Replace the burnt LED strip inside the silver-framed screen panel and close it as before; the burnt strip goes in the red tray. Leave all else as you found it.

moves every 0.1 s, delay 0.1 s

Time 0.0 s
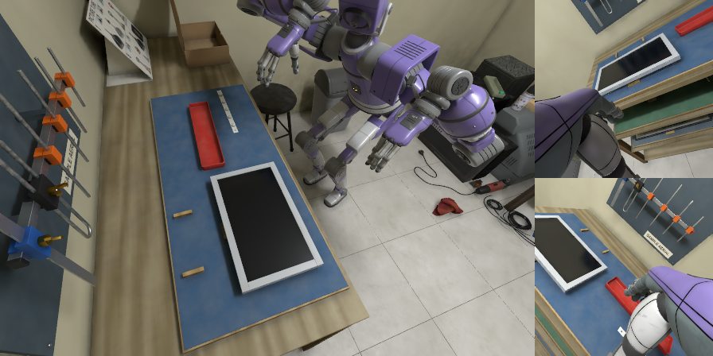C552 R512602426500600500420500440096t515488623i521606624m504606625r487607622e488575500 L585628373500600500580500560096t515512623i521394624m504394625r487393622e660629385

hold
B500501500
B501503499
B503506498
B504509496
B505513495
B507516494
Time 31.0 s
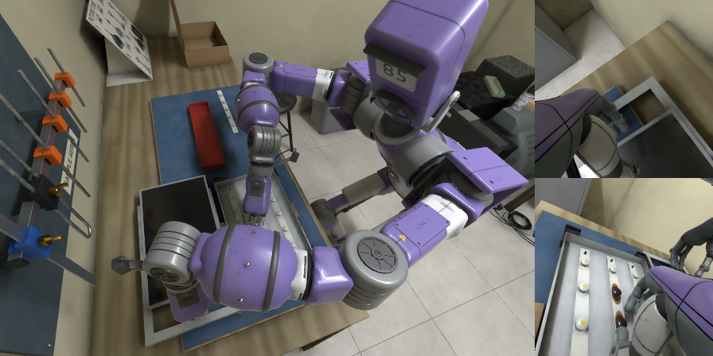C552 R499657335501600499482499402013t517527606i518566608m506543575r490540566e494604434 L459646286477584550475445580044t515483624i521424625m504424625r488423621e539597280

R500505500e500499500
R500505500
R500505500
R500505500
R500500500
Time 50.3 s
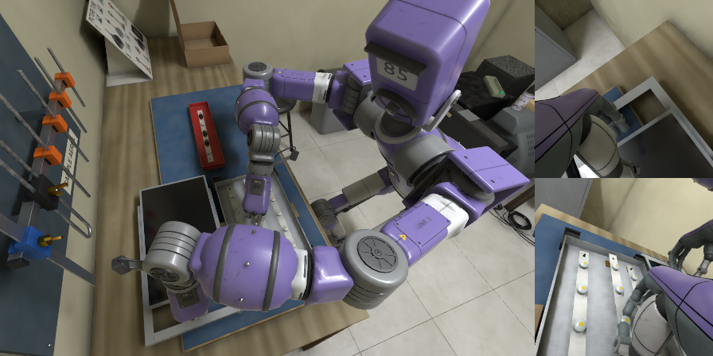C552 R499655335500600497483497401003t518533606i518559608m506545567r490539559e494612435 L459646286477584550475445580044t515483624i521424625m504424625r488423621e539597281

R500505501
R500505500
R500506500
R501506500
R501505500
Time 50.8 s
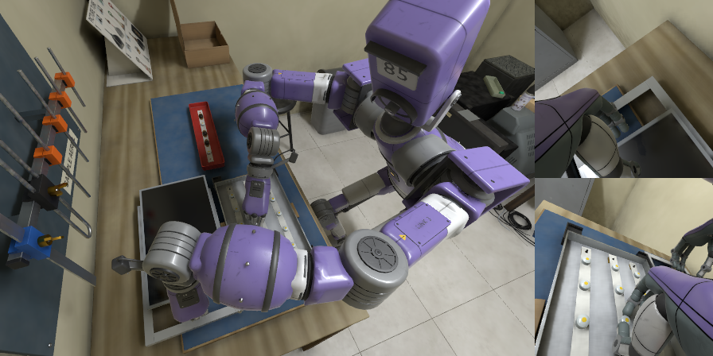C552 R499658335500600497484497401003t518533606i518559608m506545567r490539559e494613435 L459646286477584550475445580044t515483624i521424625m504424625r488423621e539597281

hold
R500500500r500499500
Rt500501499i500498499
hold
Rr500499501
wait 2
Rt500501500i500499500
Rt500501500i500499500
Rt500499500i500501500r500500499
Rt500498500i500502500
Rt500497501i500503500
Rt500497500i500503500
R500499500t500497500i499504500
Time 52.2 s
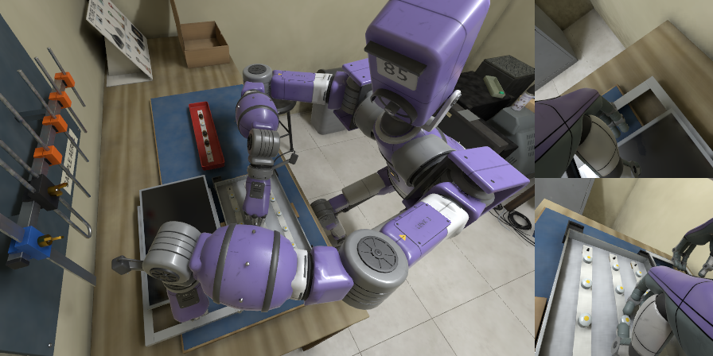C552 R499659335500600497484497401006t518531606i518561608m506545567r490537559e494614435 L459646286477584550475445580044t515483624i521424625m504424625r488423621e539597281

Rt500497500i499502500
Rt500499500i500502500m500500502r500501502
Ri500501500m500499504r500502504
R500498500m500499505r500501504
R500494500m500499505r500501504
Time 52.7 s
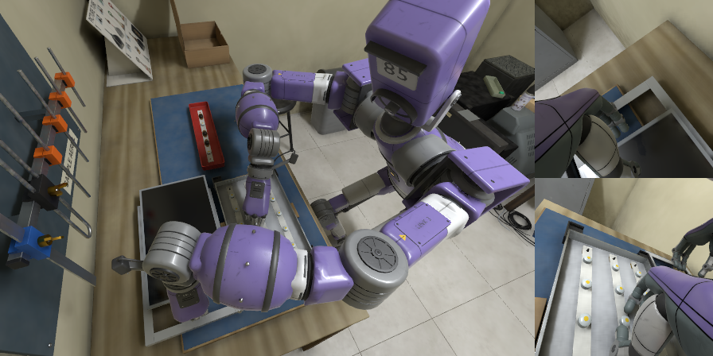C552 R499659335500600497484497401011t518528606i518565608m506544569r490538561e494614435 L459646286477584550475445580044t515483624i521424625m504424625r488423621e539597281

R500487500m500500503r500501504
R500479500m500500502
R500476500
R500480500r500501500
R500489500
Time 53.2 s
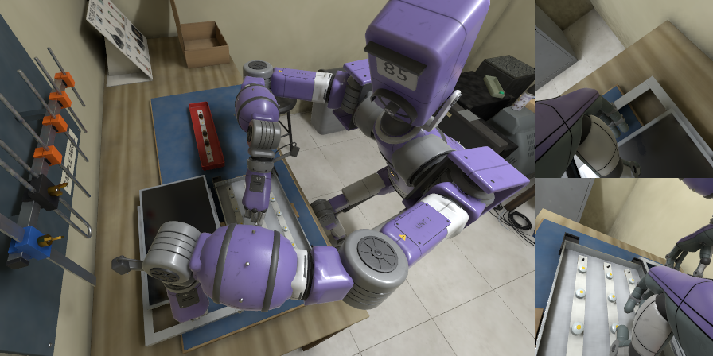C552 R499651335500600497484497401010t518529606i518565608m506543574r490540566e494610435 L459646286477584550475445580044t515483624i521424625m504424625r488423621e539597281

hold
hold
hold
Rt500500501i500501501m500500501
R500500500t500494508i499508510m499501507r500499504
Rt501481517i500523517m498510531r500499521
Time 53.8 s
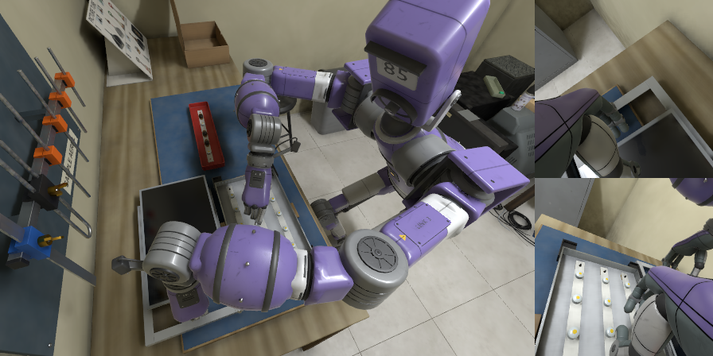C552 R499648335500600497484497401011t518528607i517566609m506543575r490540566e494609434 L459646286477584550475445580044t515483624i521424625m504424625r488423621e539597281

Rt498467516i501530514m498538547r498523548
Rt499469508i504529505m498553540r497558550
Rt497479499i504516499m500548518r498559530
Ri503508499m500528502r500542506
Rm500513499r500518498
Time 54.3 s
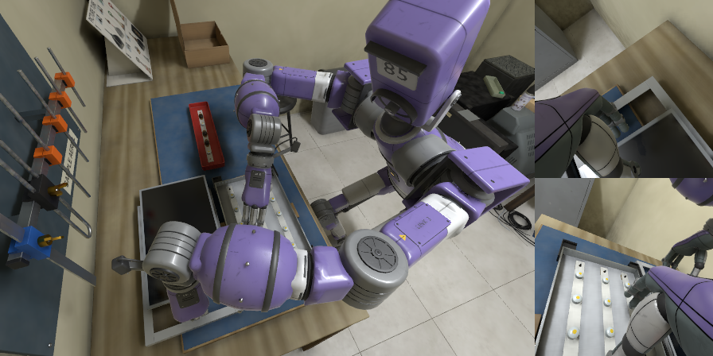C552 R499648335500600497484497401096t516490624i521605624m504598626r487595623e494609434 L459646286477584550475445580044t515483624i521424625m504424625r488423621e539597281

hold
R500498500500502499500t500509501i500496501m500494500r500496499
R499493500500506498500t500511502i500491501m500488500r500489500
R494489502500513496500t500513501i500490500m500489500r500489500
R486486506500520493500t500511500i500492499m500489500r500488500
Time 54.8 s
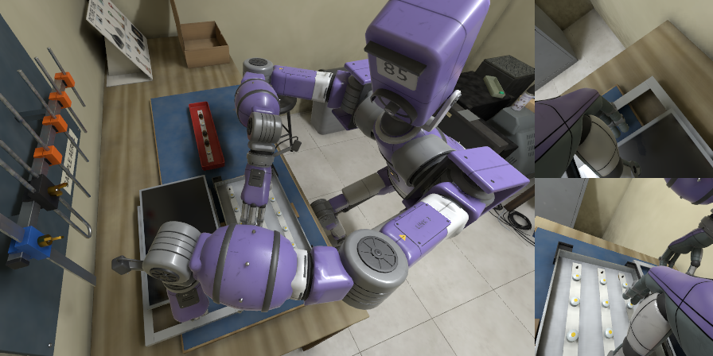C552 R499646335502600497478498403084t515497625i521597627m504597626r487597622e494608434 L459646286477584550475445580044t515483624i521424625m504424625r488423621e539597281

R476488510500526491500t500510499i500492499m500488499r500489500e502490506
R468491514500530490500t500510500i500489500m500488500r500488500e503490508
R464495516500532490500t500511500i500488500m500488500r500489500
R463496517501533490500t500504500i500494500m500495500r500495500
R464496516501533490500t500502500i500495500m500496500r500496500
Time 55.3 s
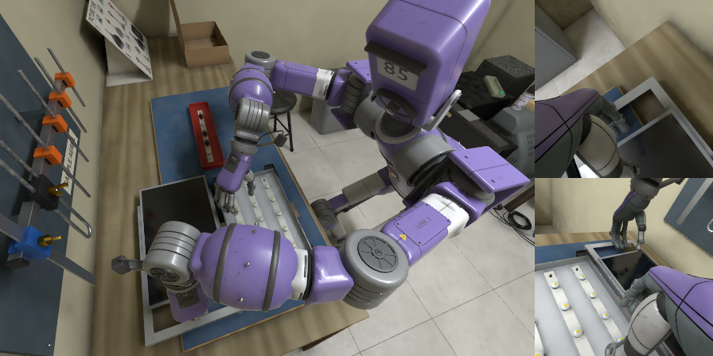C552 R485641341517598493434506425050t515514625i521580625m504579625r487579622e495604437 L459646286477584550475445580044t515483624i521424625m504424625r488423621e539596281

R465496515500532490500t500503500
R466496515500532490500t500509499i500494499m500497499e500493499
R468497515501532490500t500501500i500499500m500499500
R469497515501532490500t500499500
R469497515501532490500
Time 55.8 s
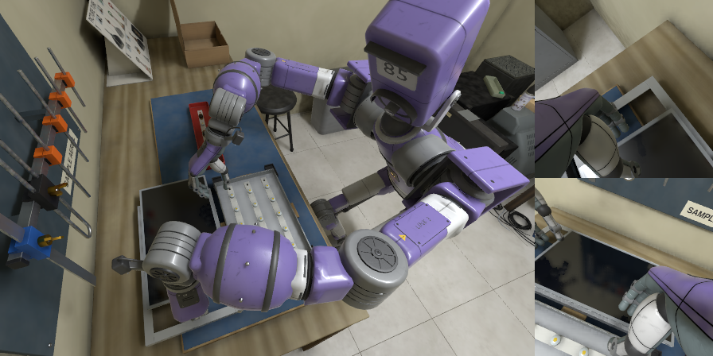C552 R467639348528594481406522474042t515519624i521576625m504576625r487577622e495602437 L459646286477584550475445580044t515483624i521424625m504424625r488423621e539597281

R468496515500533490500
R468496515500533490500
R468497515501533490500e497491484
R468497515501532490500
R466496516501532490500
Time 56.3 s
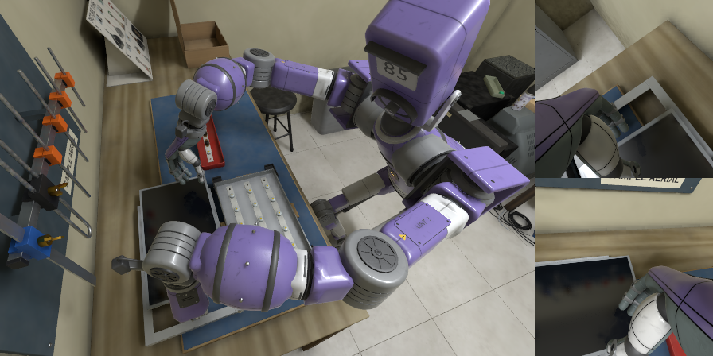C552 R452637354529589466411539525044t515517624i521577625m504576625r487577622e494600431 L459646286477584550475445580044t515483624i521424625m504424625r488423621e539597281

R465497517501532490500
R467499516501531491500
R472504513500530491500
R481512509500527492500
R492522503501523493500
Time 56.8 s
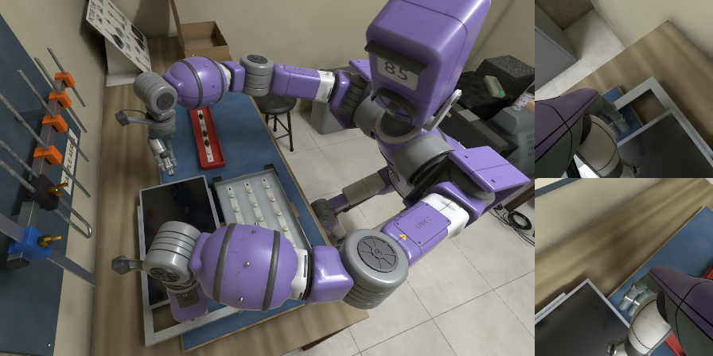C552 R433637361521584450452553570044t515517624i521577625m504576625r487577622e492597417 L459646286477584550475445580044t515483624i521424625m504424625r488423621e539596281

R498525500501517495500
R500522498500509498500
R500514499500503500500
hold
hold
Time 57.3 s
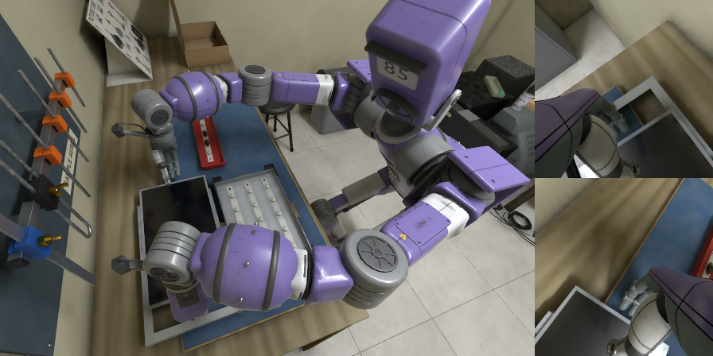C552 R432647361515584447471555578044t515517624i521577625m504576625r487577622e492602412 L459646286477584550475445580044t515483624i521424625m504424625r488423621e539596281

hold
R501504499 L500506501
R501509499 L499511502
R501513498e501503504 L499515502
R501513497500500501500 L499514503
R502508495 L499510505
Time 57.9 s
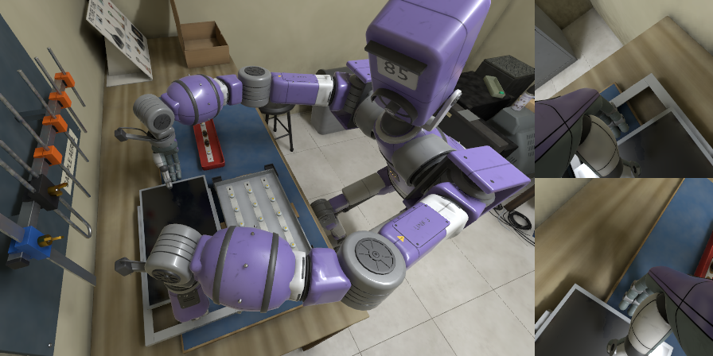C552 R432650361515584448470554578044t515517624i521577625m504576625r487577622e492603413 L458650287477584550475445580044t515483624i521424625m504424625r488423621e539598280

R502503493 L498504507
R502500493 L497500507
R501499495 L498499504
R501497496i500499500 L499497503
R501494497 L499494503
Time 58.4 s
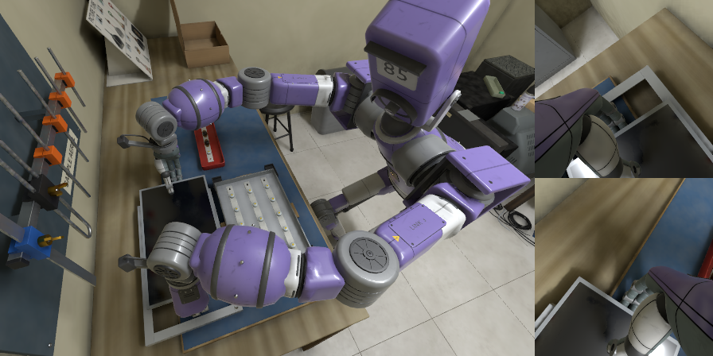C552 R433652358515584448470554579045t515517624i521578626m504576625r487578622e492604412 L457652289477584550475445580045t515483624i521423625m504424625r487422621e538600282

R501491498 L499491503
R501488498i500497500r500498499 L500488503i500503500r500502500
R501486498i500496500r500497499 L500486503i500504500
R501485498i500495499 L500485502i500505500r500503500
R501485498 L500485502i500506500
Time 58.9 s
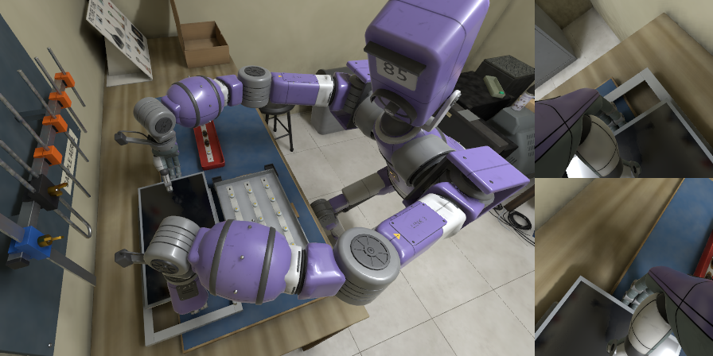C552 R433648357514584448470554579046t515517624i521579626m504577626r487578621e492602411 L457648290477584550475446580046t515483624i521420626m504423625r487422622e537598282

R501486498i500494499 L500486502i500507500r500503500
R501490498r501497500 L500490502i500507499
Ri500494500
Li500507499
Ri499494500r500497500
